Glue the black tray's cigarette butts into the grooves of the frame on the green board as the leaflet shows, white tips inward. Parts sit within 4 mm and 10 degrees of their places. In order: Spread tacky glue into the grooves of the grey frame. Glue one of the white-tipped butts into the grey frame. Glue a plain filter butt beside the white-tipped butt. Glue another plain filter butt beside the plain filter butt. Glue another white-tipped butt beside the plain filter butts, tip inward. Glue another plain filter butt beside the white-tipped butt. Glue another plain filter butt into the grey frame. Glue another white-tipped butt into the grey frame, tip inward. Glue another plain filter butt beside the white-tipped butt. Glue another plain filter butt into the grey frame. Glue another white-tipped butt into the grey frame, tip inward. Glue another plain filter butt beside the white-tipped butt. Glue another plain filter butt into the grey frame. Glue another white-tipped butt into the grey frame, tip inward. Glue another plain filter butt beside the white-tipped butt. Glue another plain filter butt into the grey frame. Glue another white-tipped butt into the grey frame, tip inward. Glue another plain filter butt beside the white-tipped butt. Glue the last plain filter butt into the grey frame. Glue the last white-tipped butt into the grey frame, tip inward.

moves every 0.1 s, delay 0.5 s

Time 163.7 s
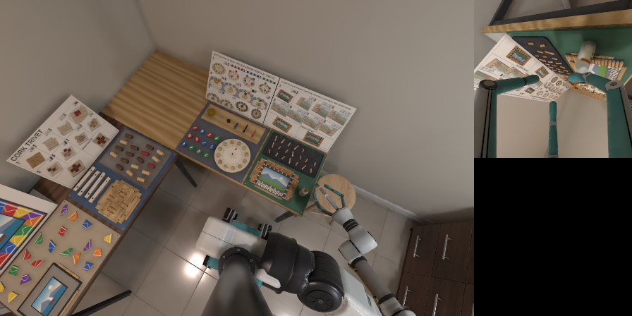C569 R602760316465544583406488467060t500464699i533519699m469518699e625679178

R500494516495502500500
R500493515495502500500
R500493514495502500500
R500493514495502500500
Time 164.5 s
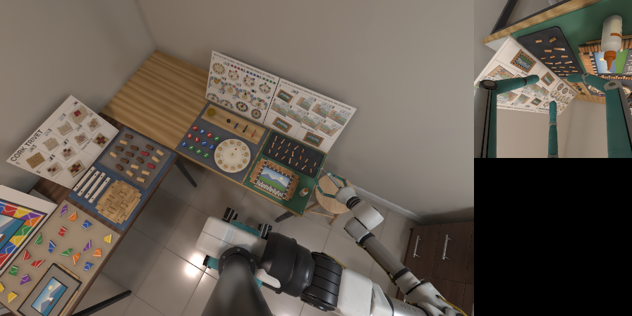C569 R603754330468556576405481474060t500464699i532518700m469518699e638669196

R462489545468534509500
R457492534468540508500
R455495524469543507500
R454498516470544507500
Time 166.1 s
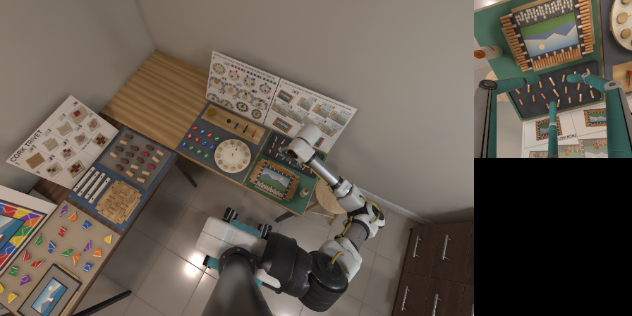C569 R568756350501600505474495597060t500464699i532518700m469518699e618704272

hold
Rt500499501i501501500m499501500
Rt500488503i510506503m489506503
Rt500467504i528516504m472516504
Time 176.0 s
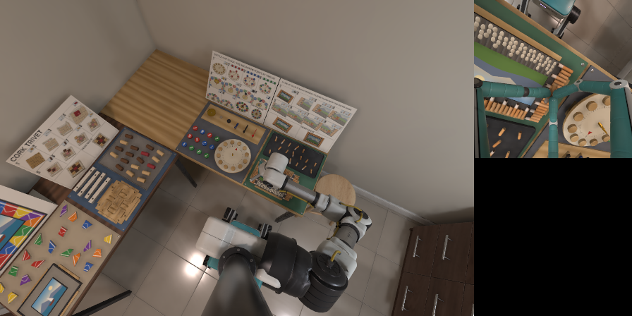C569 R528785334481598510413478544003t500489667i505504667m495504667e611714269

hold
R499499500
hold
hold
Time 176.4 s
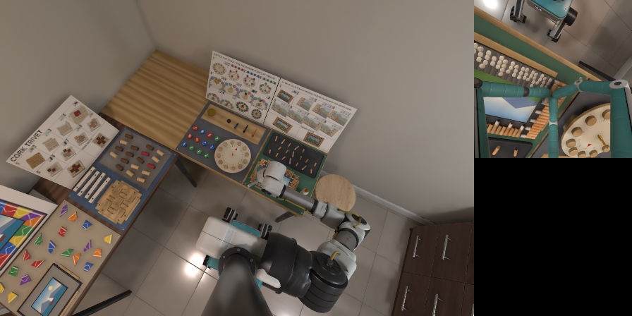C569 R526791329479597511414476546003t500489666i505504667m495504667e610718263

hold
R500502500
R500506500
R500509500
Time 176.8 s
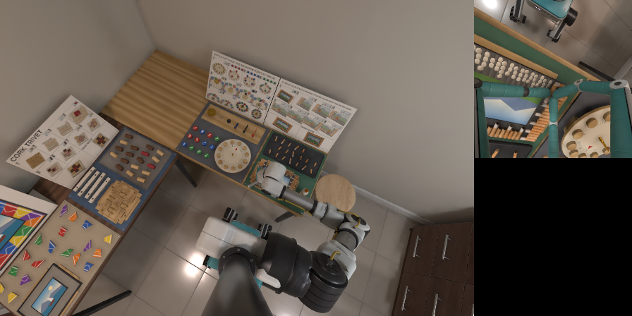C569 R526792329479597511414476546003t500489666i505504667m495504667e610719262

R500509500
R499506500
R499504499
hold
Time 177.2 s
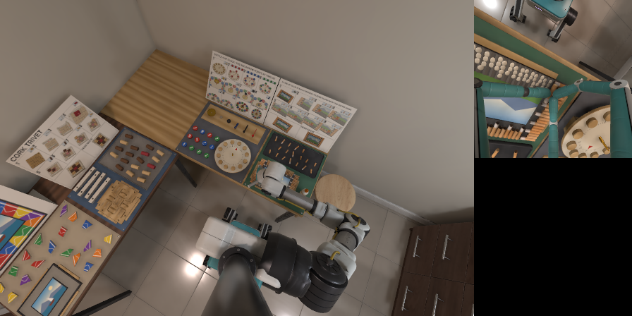C569 R526793329479597511414476546003t500489666i505504667m495504667e610719262

R499501499
hold
hold
hold
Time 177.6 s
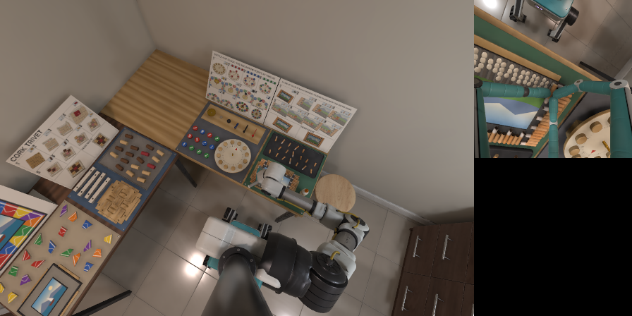C569 R526795330479597511414476546003t500489666i505504667m495504667e610719262

Rt500503499m503497498
Rt500500499i501500499m499500499
Rt500497501i506503500m494503500
Rt500496501i508504500m492504500
Rt500496502i507504501m492503501
Rt500498500i503502500m497501500
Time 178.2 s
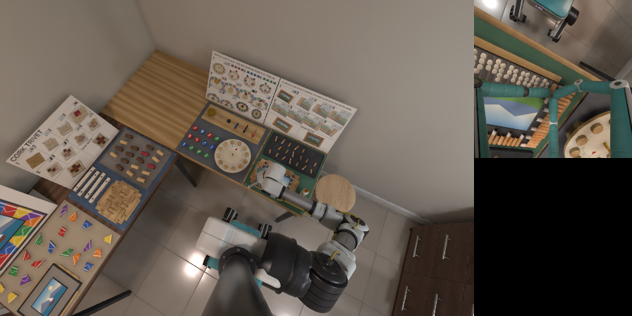C569 R526796329479597511414476546003t500489666i505504667m495504667e610719262

R499496500i501500500
R499489501
R503480508500498499500
R508471519499497497500
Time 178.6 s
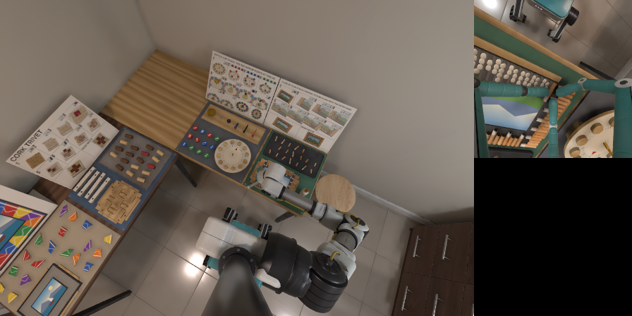C569 R526796329479597511414476546015t500486667i512507667m488507667e610719261

R515470536498494495500
R521478551497492493500
R526488561496491491500
R528495566496490491500
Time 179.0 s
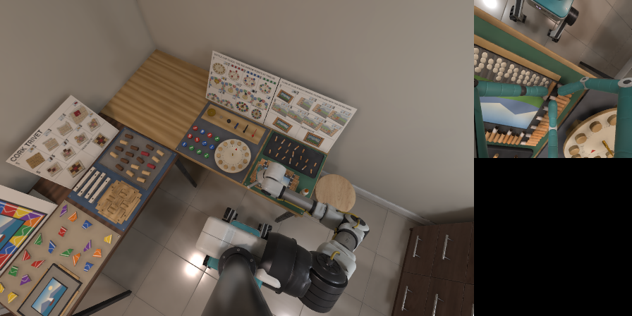C569 R526795329479597511414476546018t500485667i514508667m486508667e610719262

R528500566496490490500
R527504562497490491500
R524508554498492492500e476481539
R520512544499493493500
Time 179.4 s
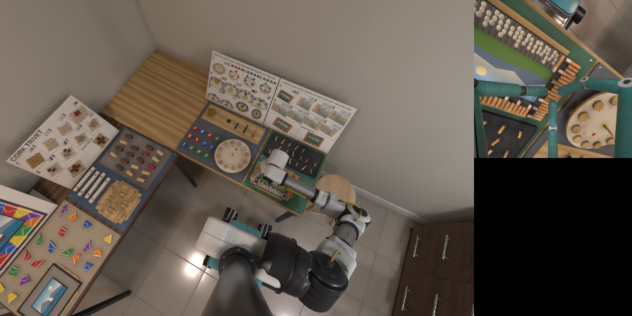C569 R531787339483598509411481541018t500485667i514508667m486508667e610714271

R515513533499495494500
R509512522
R505508513500498497500
hold
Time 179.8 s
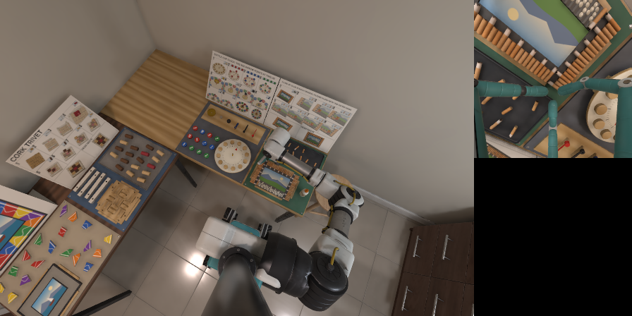C569 R542787362493600502405493530018t500485667i514508667m486508667e603706287

hold
R499499500501500500500
hold
hold
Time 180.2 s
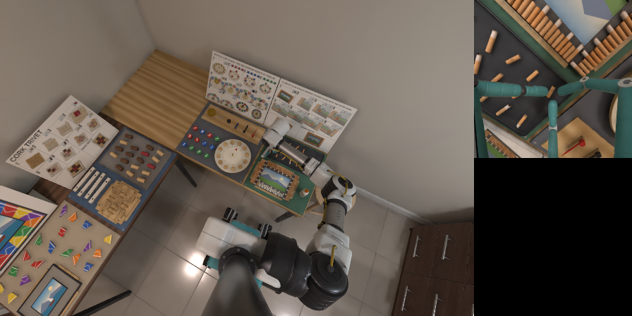C569 R548792373499600499403499525018t500485667i514508667m486508667e596703295

R497503500
R495508501
R494512501
R495512501
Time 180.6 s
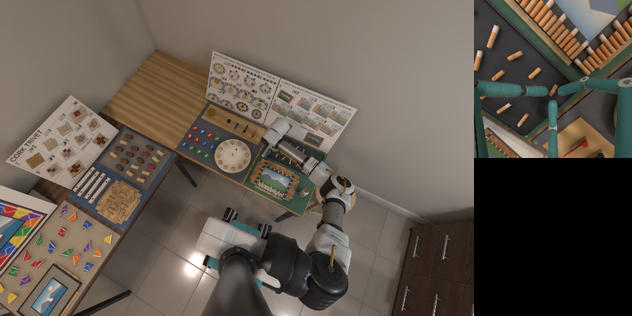C569 R548792374500600500403500524018t500485667i514508667m486508667e594702296

R497510500
R499507499
R499504499
hold
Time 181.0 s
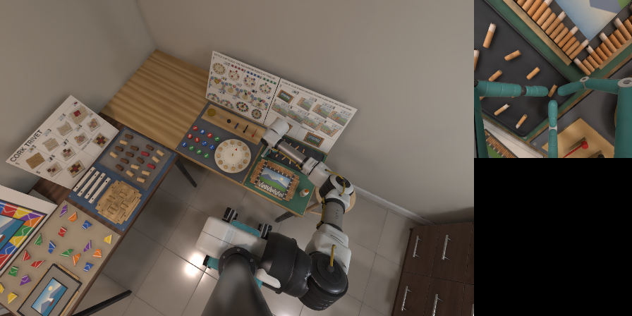C569 R547794374500600500403500524018t500485667i514508667m486508667e594703296

hold
hold
Rt500502500i498499500m502499500
Rt500504500i496498500m504498500
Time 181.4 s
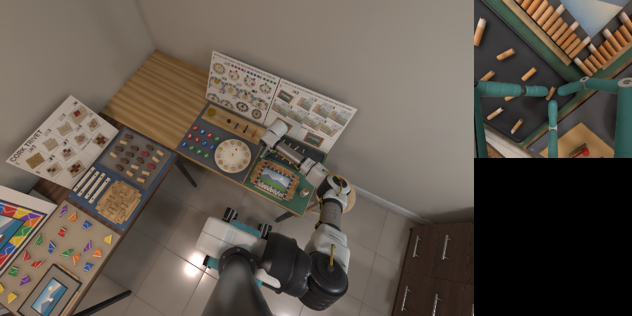C569 R547797374500600500403500524018t500485667i514508667m486508667e592705297

Rt500504500i496498500m504498500
Rt500504500i496498500m504498500
Rt500504500i496498500m504498500
Rt500499500i496497500m504497500
Ri496497500m504497500
Ri495497500m504497500
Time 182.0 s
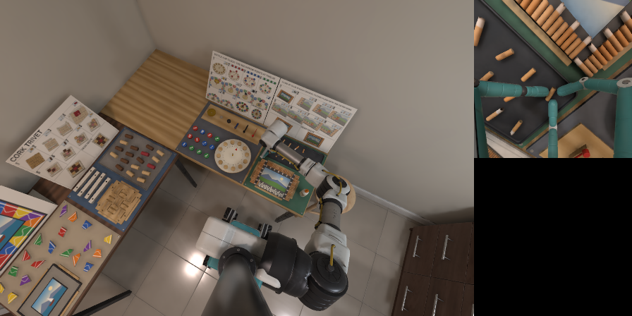C569 R547798374500600500403500524016t500486667i513507667m487507667e592705296

Ri499499499m500499499
Rt500504498i497498497m503498497
Rt500505497i496497496m504497496
R499496500
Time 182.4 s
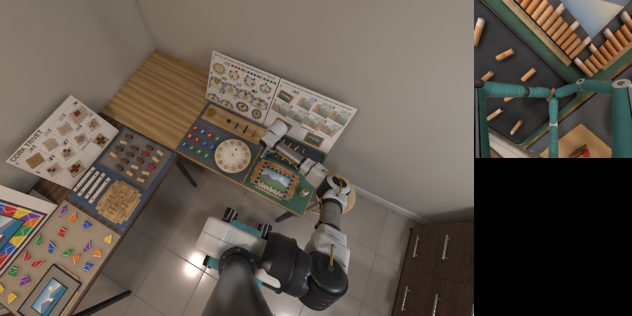C569 R547798375500600500403500524007t500489668i508505668m492505668e592705297

R499492499
R499488500
R499487499
R499486500
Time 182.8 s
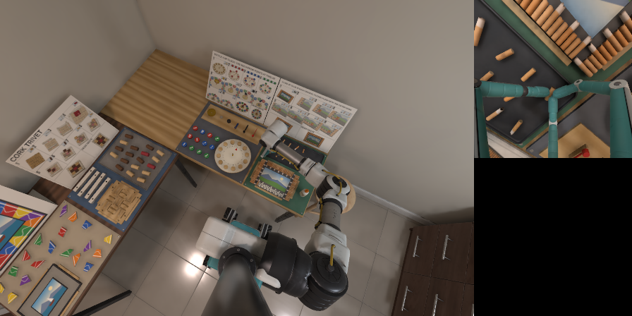C569 R547798375500600500403500524005t500487667i505503668m494504667e592705297

R499487500
R499490500
hold
hold
